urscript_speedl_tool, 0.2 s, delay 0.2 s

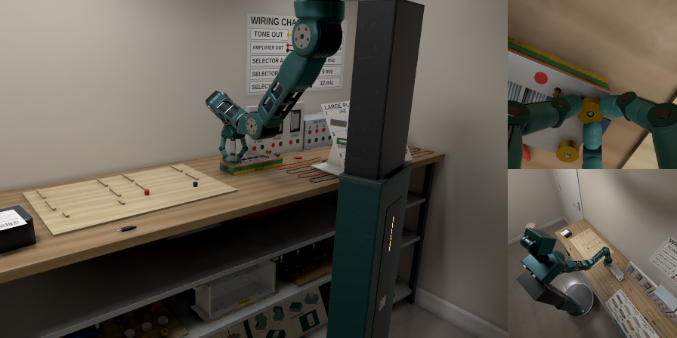R -73 445 1560, -1 100 0, -85 -1 -53, 18, tips 0 -19 150, 14 8 150, -14 8 150. Base. Camera 503, 1 29 96, 100 -2 0

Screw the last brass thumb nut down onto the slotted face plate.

speedl(in_tool([0.000, 0.001, 0.002, 0.00, 0.01, -1.90]), a=5)
rq_move(223)
set_thumb([0.000, 0.000, 0.000])
set_index([0.000, 0.000, 0.000])
set_middle([0.000, 0.000, 0.000])
set_base([0.000, 0.000, 0.00])
